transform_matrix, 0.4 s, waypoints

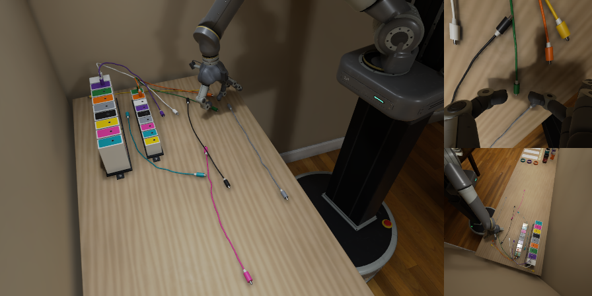R 436 -391 34, -2 6 -100, -93 -36 0, 36, tips 0 -31 158, 30 122 159, 0 29 160, -30 125 157. Base. Camera 929 532 813, -35 -62 -70, -87 50 0
matrix: 0.355 -0.935 -0.022 0.436 -0.932 -0.356 0.063 -0.391 -0.067 -0.002 -0.998 0.034; gripper: 0.036; thumb: 0.000 -0.031 0.158; index: 0.030 0.122 0.159; middle: 0.000 0.029 0.160; ring: -0.030 0.125 0.157
base: 0.000 0.000 0.000

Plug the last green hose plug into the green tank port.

matrix: 0.355 -0.935 -0.022 0.438 -0.933 -0.355 0.064 -0.390 -0.067 -0.002 -0.998 0.013; gripper: 0.023; thumb: 0.000 -0.026 0.158; index: 0.030 0.125 0.156; middle: 0.000 0.021 0.160; ring: -0.030 0.125 0.156
